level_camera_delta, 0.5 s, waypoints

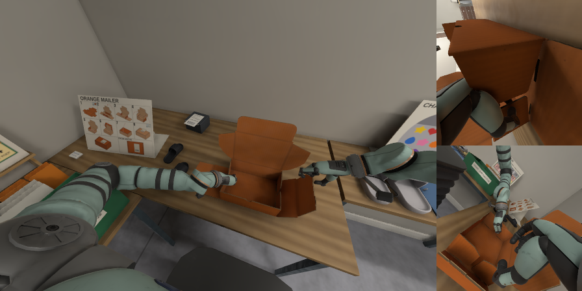R 286 431 255, -27 96 9, -91 -28 31, 21, tips 14 16 91, 14 63 91, 5 36 63. L 38 572 369, 14 62 77, -97 -8 23, 0, tips 13 -30 91, 16 -41 92, 6 -39 51. Base. Camera 1425, -2 71 70, 100 2 0

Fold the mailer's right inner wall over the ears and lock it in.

R591519471499500500499i500500500m500500500 L500506502501499500501t505478484i505517484m500501502 B500500500
